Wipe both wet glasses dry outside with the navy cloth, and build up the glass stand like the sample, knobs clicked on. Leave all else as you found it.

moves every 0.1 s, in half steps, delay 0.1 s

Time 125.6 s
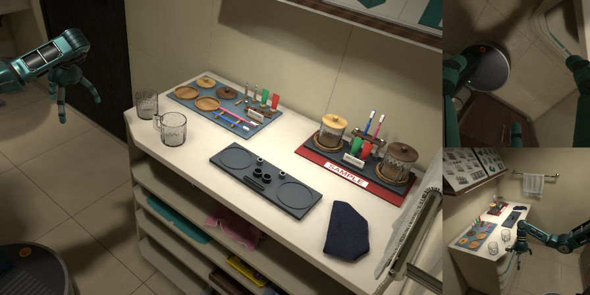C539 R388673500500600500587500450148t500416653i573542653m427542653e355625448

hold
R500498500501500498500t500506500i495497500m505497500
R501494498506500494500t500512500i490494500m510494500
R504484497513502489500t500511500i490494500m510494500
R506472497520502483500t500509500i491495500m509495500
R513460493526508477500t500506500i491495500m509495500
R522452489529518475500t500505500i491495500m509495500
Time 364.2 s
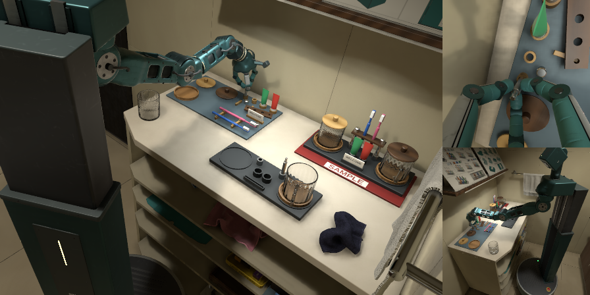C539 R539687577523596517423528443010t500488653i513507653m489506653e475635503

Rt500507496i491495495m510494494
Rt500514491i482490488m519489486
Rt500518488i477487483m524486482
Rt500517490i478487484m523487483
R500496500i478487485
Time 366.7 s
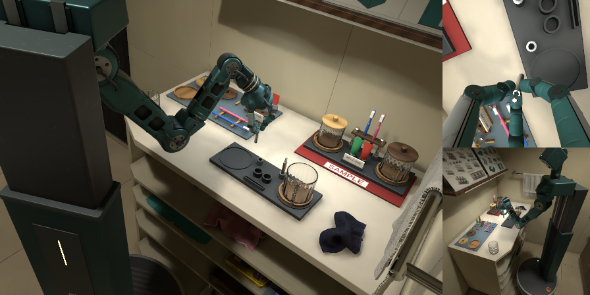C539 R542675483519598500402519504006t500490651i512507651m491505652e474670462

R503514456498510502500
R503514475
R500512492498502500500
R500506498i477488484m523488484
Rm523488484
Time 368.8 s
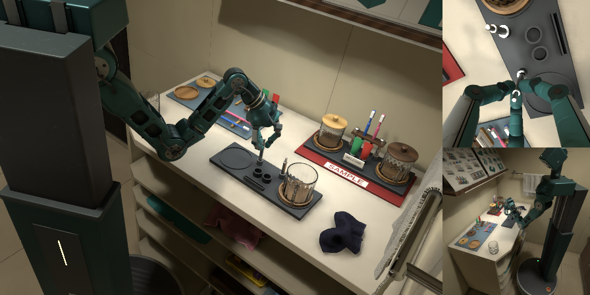C539 R546681474518598499402518509006t500490652i512507651m491505652e473672457

R500512500i484492490m517493490
R500512500i484492490m517493490
R498512500i484492490m517493490
R498512500i484492490m517493490
R500512500i484492490m517493490
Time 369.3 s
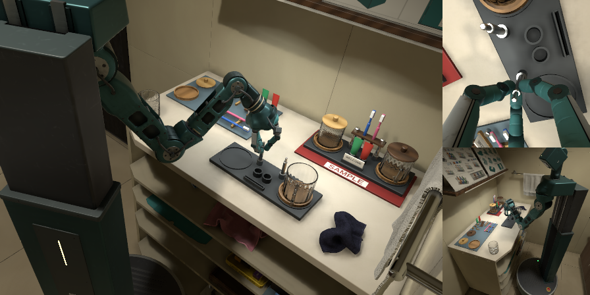C539 R546684474518598499402518509006t500490652i512507651m491505652e471673456

R500510502i484492490m517493490
R500508500i483492490m517493490
R500506500i483492490m517493490
Rt500511493i482491489m518492489
Rt500513492i480490487m520491487
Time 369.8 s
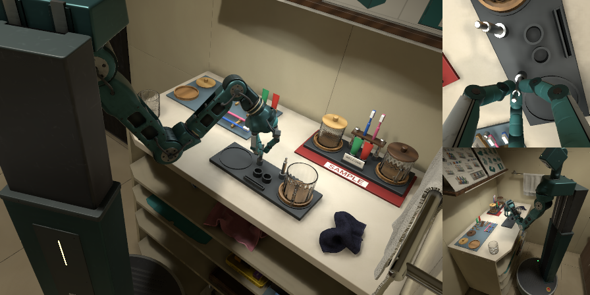C539 R546686474519598499402519509006t500490652i512507651m491505652e470674456

Rt500515491i478489485m522490485
Rt500516491i477488484m523489484
Rt500510495i486493492m515493491
R500502500t500502499i497499499m503499499
R500500500t500499500i501500500m499500500
Rt500498500i501501500m499501500
R500498500t500498500i501501500m498501500
R500492500t500498500i502501500m498501500
R500476500t500492500i507504500m492505500
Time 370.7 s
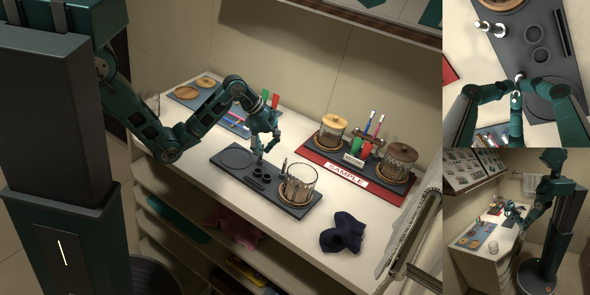C539 R546686474518598499402518509011t500487651i514508652m489507652e471673456

R500452500t500489500i509505500m490506500
R495438515500498500500t500490501i507504501
R485442554500490500500
R477460591500482500500
R472478615500478498500
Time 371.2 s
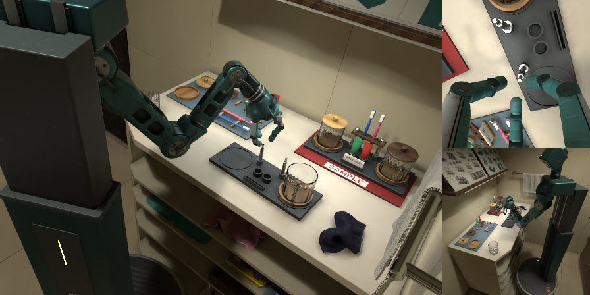C539 R544674481519598500402519505033t500475652i522513652m479512652e476668463

R469490621500478498500
R468496626500476498500
R468500624500476498500
R467504622502476498500
R468506624502476498500
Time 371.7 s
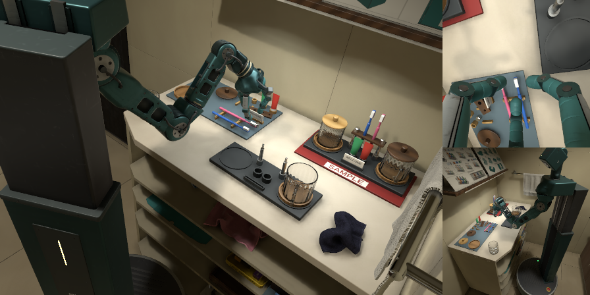C539 R536672513520598503403520484034t500475652i522513653m478513652e472664478

R470508623502474498500
R470510623502476498500
R469512621503476497500
R469514621503476497500
R469518621503476497500
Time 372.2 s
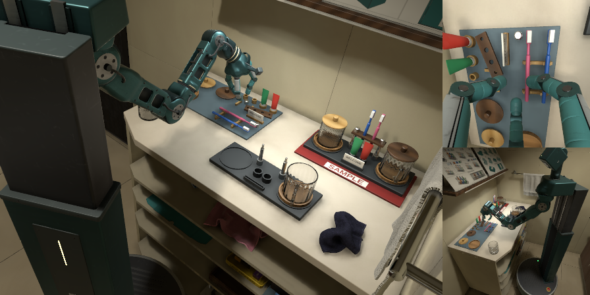C539 R528675545521597508410522464034t500475652i522513653m478513652e467657491

R469524621502476498500
R471530619502476498500
R473536610504478499500
R478542589504482499500
R485542565504488499500
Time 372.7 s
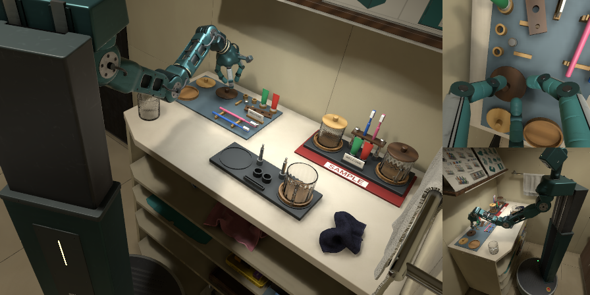C539 R520682575520597513419524446034t500475652i522513653m478513652e465646503

R493534534502492500500
R497524515
R501514504
R502508502
hold
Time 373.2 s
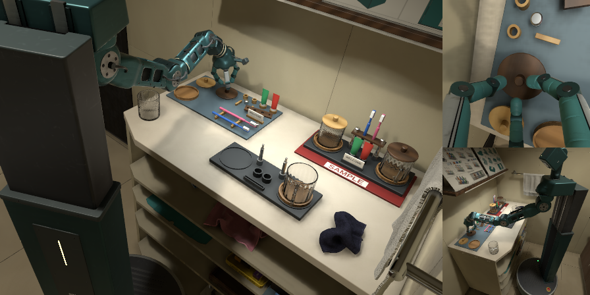C539 R519689583519597514422524442034t500475652i522513653m478513652e464642505

hold
hold
hold
R502508498
R502516498
R502526498500500498500
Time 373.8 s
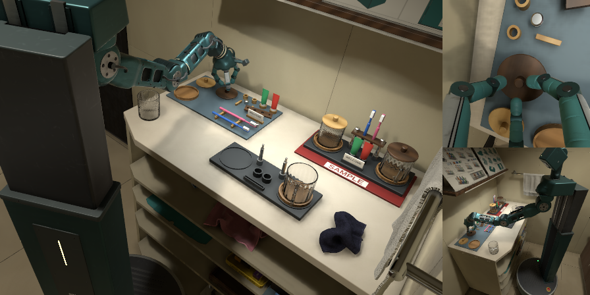C539 R519691582519597515422524442034t500475652i522513653m478513652e464643505

R500528498
R500524500
R500514500
hold
R500502500
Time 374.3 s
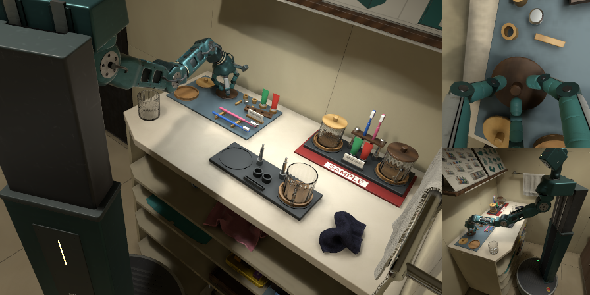C539 R519696582520597515422525442034t500475652i522513652m478513652e464643505

R500502500
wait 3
Rt500505500i496498500m504498500
hold
Rt500505500i496498500
Rt500505500i496498500m504498500
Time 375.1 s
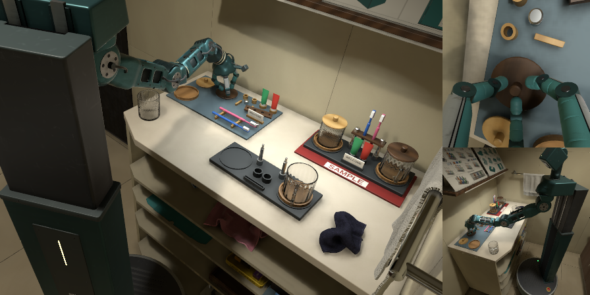C539 R519696582520597514422525442026t500479652i519511652m481511652e464643505

Rt500505500i496498500m504498500
Rt500505500i496498500m504498500
Rt500501500i496498500m504498500
Rt500499500i496498500m504498500
Ri496498500m499500500
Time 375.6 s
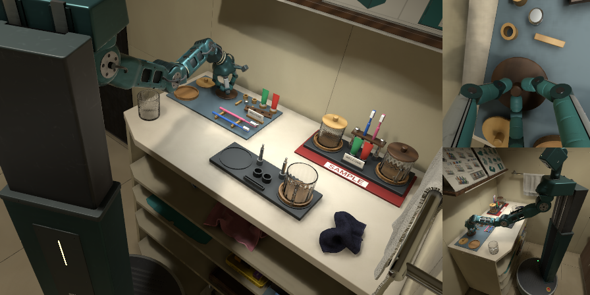C539 R519696582520597515422525442016t500483653i514508653m486508653e464643505

Rt500505498i496498498m504498498
Rt500512495i488493493m512493493
Rt500514493i485491490m516491490
R500496500t500512494m516491491
R500490500
R502474498
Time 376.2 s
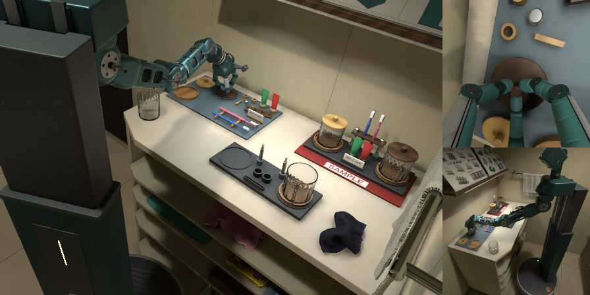C539 R519695582520597514422525442013t500486652i512507652m486508652e464643505

R502452491m515492492
R512432471500506500500
R522422440500512500500
R532426413500518500500t500512494i485492491m516491491
R537438398500522502500t500514493i483491489m519490489
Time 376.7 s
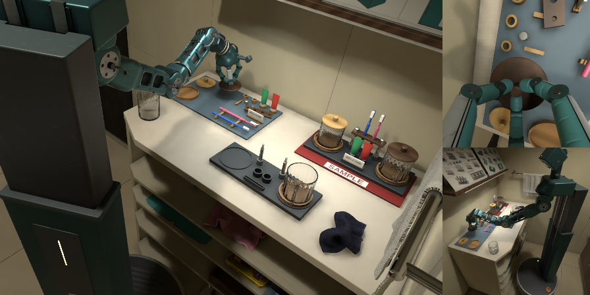C539 R523679571522597514418526448013t500486652i512507652m486508652e466649500

R539452389498522502500t500515492i481490487m521489487
R543462386498524500500t500516492i480489487m521489487
R544470384498524500500i480489487m521489487
R544474382498524500500i480490487m521489487
R544478382498524500500
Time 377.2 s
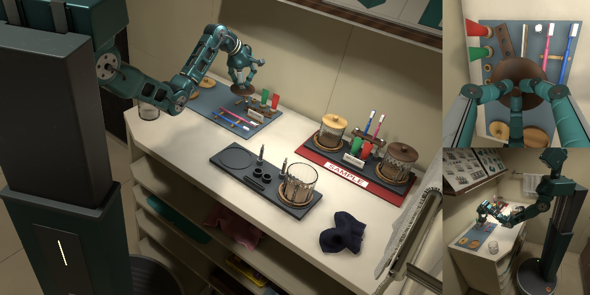C539 R534669542523597509409525466012t500486652i512507652m487508652e471656489

R544482382498526500500i480490487m522489487
R546484382498526500500i480490487m522489487
R544486382498526500500i480490487m522489487
R544488382498524500500i480490487m522489486
R544492382500524500500i480490487m522489486
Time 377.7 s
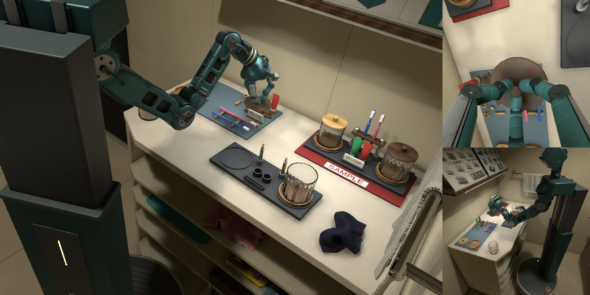C539 R545665511524597504404525487012t500486652i512507652m487508652e478660477

R544492382500524500500i480490487m522489486
R543494380498526500500i480490487m522490486
R544496382498526500500i480490487m522490486
R544498382498524500500i480490488m522490487
R544500382500524500500i480491488m522490487
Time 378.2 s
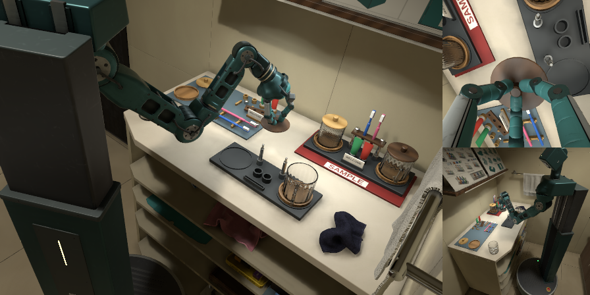C539 R557664480524597498403524509012t500486652i512507652m487508652e485661464

R544502382500524500500i480491488m522490487
R544504384500524500500i479491487m522490486
R544504384498524498500i479491487m522490486
R538508393498522498500i479491487m522490486
R532510411498518498500i479491487m522490486
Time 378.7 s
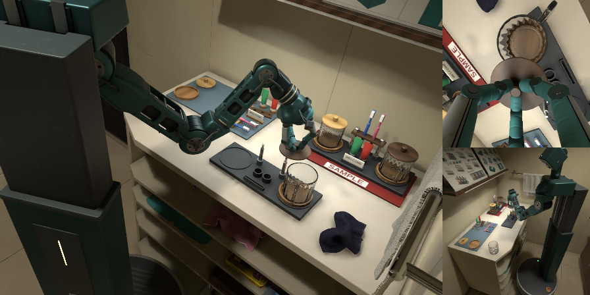C539 R568665449523597493407524529012t500486652i512507652m487508652e491659450

R523512436500514500500i479491487m522490486
R514512460500508500500i479491487m522490486
R508510480500504500500i479491487m522491486
R503508493500502498500i479491487m523491486
R500506500i479491487m523491486
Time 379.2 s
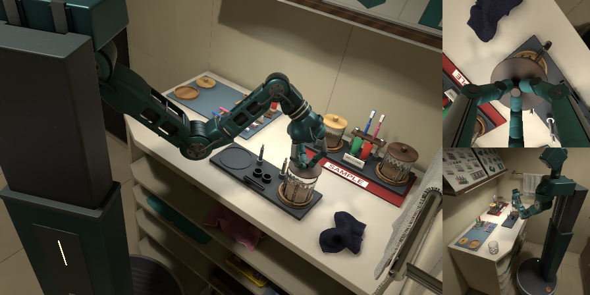C539 R571668439522597491410524535012t500486652i512507652m487508652e492659445

Ri479491488m523491487
Ri479491487m523491486
Ri479492487m523491486
Ri479492487m523491486
R500500498500500502500i479492487m523491486
R497500497503500505500i479492487m523491486
R497502497504500507500i479492487m523491486
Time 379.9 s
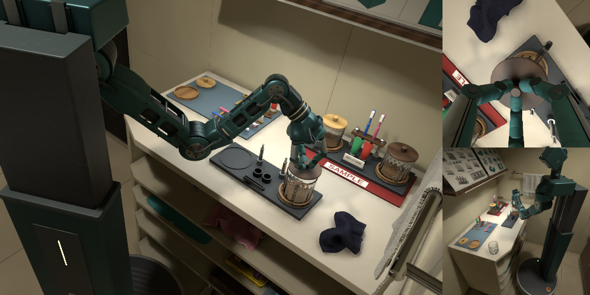C539 R571668439522597492410524536012t500486652i512507652m487508652e492659445

R500506498503500505500i479492487m523491486
R500508500i479492487m523492486
R500510500i479492487m523492486
R500510500i479492487m523492486
R500510500i479492487m523492486
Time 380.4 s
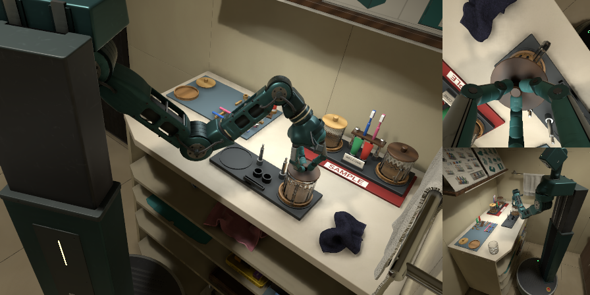C539 R571670439519598493409520536012t500486652i512507652m487508652e492659444

R498508500i479492487m523492486
R498506500i479492487m523492486
R500504500i479492487m524492486
Ri479492487m524492486
Ri479492488m524492486
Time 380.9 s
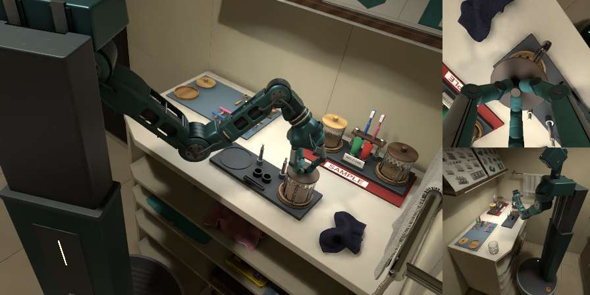C539 R571672439519598493409520536012t500486652i512507652m487508652e492659444

Ri479492488m524492486
Ri479492488m524492486
Rt500508496i489496494m513496494
Rt500499500i499500500m501500500
R500498500i501500500m499500500
R500496500t500499500i501501500m499501500
R500494500t500499499i501501499m499501499
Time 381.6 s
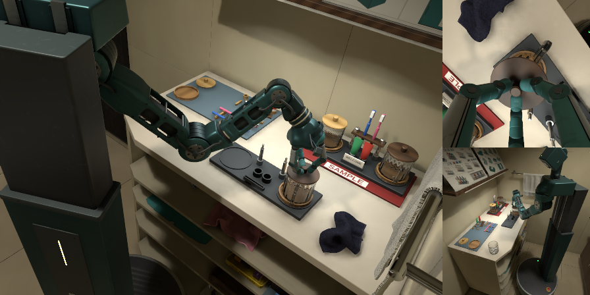C539 R571672439519598493409520536016t500484652i514508652m485509653e492659444

R500490500t500498499i502501499m498501499
R499480504t500494500i505503500m495503500
R496464509
R491460535500498502500m497501501
R483468573503496503500
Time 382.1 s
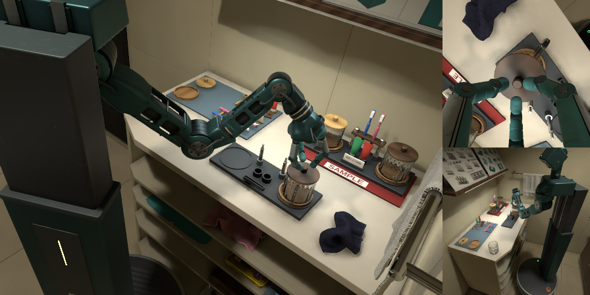C539 R570665442519598494409520536027t500478652i519511652m480511652e494656446

R476482606505494505500
R471490619506492507500
R471496619504492507500
R471500619504492507500
R473504619504492507500
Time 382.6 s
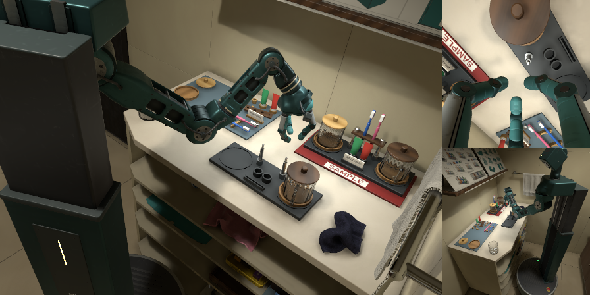C539 R564663468514599498406514531028t500478652i519511652m480511653e494654458

R473508619502492508500
R471512619502492508500
R471514619501494506500
R471518619501494506500
R473520619501492506500
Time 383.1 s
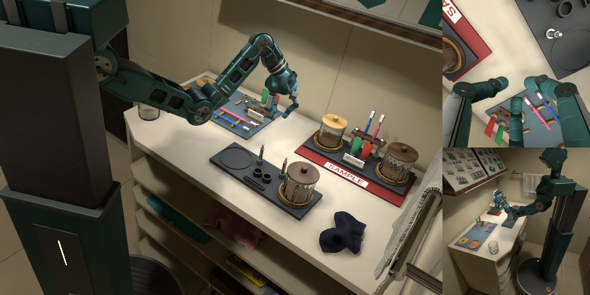C539 R556666502508600500403507525028t500478652i519511652m480511653e490649477

R472528617502492508500
R474534614501492506500
R474546608499494506500
R475558602499494506500
R479562584501494504500
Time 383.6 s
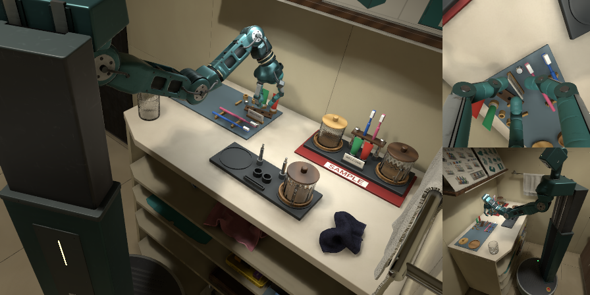C539 R549677531501600499402501518028t500478652i519511652m480511653e486639491

R488562556
R494550530502498500500
R498536511
R499520504
R500512500500500500500
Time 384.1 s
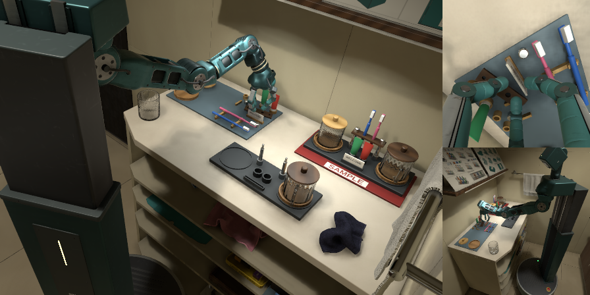C539 R547688540500600500401500516028t500478652i519511652m480511653e484637495

R500506500
hold
hold
hold
R502506502
R502514502500502500500
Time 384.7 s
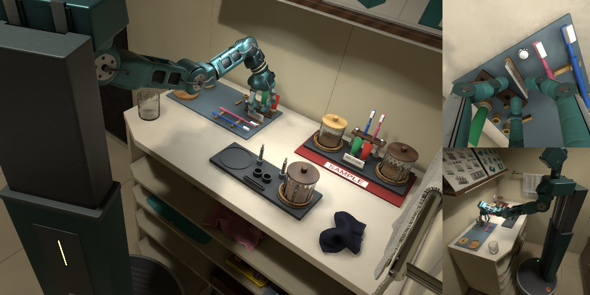C539 R547690540500600500401500516028t500478652i519511652m480511653e484637495

R502522502
R500526500
R500522500
R500514500
hold
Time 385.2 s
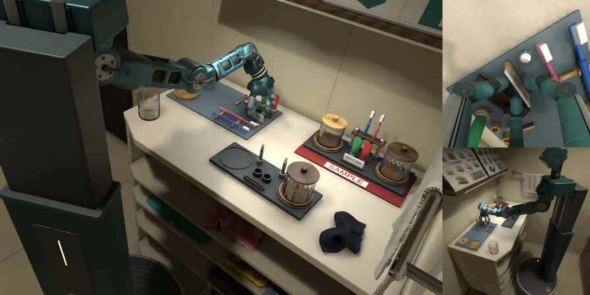C539 R547695540500600500401500517028t500478652i519511652m480511653e484636495

hold
hold
Rt500504500i496498500m505497500
hold
Rt500504500i496498500
Rt500504500i496498500m505497499
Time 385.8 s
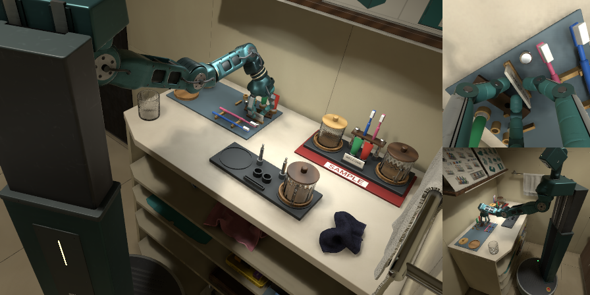C539 R547695540500600500401500517020t500482652i516509652m484509653e484636495

Rt500504500i496498500m505497499
Rt500504500i496498500m504497500
Rt500504500i496498500m504498500
Rt500504500i496498500m504498500
Rt500504500i496498500m504498500
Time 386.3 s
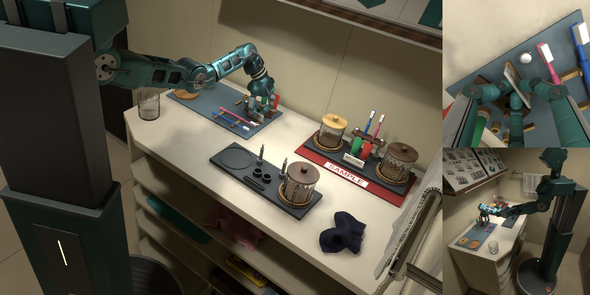C539 R547695540500600500401500517009t500487652i512507653m490506652e484636495

Rt500504500i500500499m501500500
Rt500505500i500500499
Rt500505500
Rt500502499i495497498m504497498
Rt500506496i487493493m511493494
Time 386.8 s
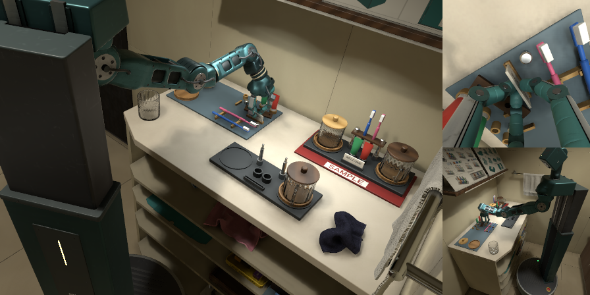C539 R547695540500600500401500517005t500492653i512507653m491505652e484636495

Rt500511492i480489488m518490488
Rt500513492i480489487m518490488
R500498500t500513492i480489487
R500492500i481489488
R500478500
